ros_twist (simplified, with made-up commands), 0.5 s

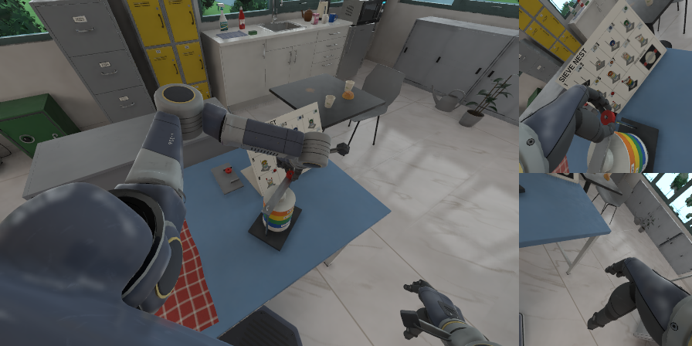R 353 -267 902, 0 1 -100, 100 0 0, 96, tips 15 -12 123, 21 102 125, 4 107 125, -12 107 122, -28 105 102. L 531 160 1020, 0 0 -100, -73 -68 0, 24, tips 16 -28 124, 24 -66 125, 7 -68 126, -10 -41 57, -22 -41 51. Base. Head 30 48. Camera 102 40 1508, 58 33 -75, 50 -87 0

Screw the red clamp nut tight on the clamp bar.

right_twist: {linear: {x: 0.000, y: 0.000, z: 0.000}, angular: {x: 0.00, y: 0.00, z: 0.00}}
right_gripper: {position: 0.096}
right_thumb: {thumb_x: 0.000, thumb_y: 0.000, thumb_z: 0.000}
right_index: {index_x: 0.000, index_y: 0.000, index_z: 0.000}
right_middle: {middle_x: 0.000, middle_y: 0.000, middle_z: 0.000}
right_ring: {ring_x: 0.000, ring_y: 0.000, ring_z: 0.000}
right_little: {little_x: 0.000, little_y: 0.000, little_z: 0.000}
left_twist: {linear: {x: 0.000, y: 0.001, z: 0.000}, angular: {x: 0.00, y: 0.00, z: -0.98}}
left_gripper: {position: 0.009}
left_thumb: {thumb_x: 0.000, thumb_y: -0.003, thumb_z: 0.000}
left_index: {index_x: 0.000, index_y: 0.000, index_z: 0.000}
left_middle: {middle_x: 0.000, middle_y: 0.000, middle_z: 0.000}
left_ring: {ring_x: 0.000, ring_y: -0.003, ring_z: -0.002}
left_little: {little_x: 0.000, little_y: 0.000, little_z: 0.000}
cmd_vel: {linear: {x: 0.000, y: 0.000}, angular: {z: 0.000}}
head: {pan: 0.00, tilt: 0.00}
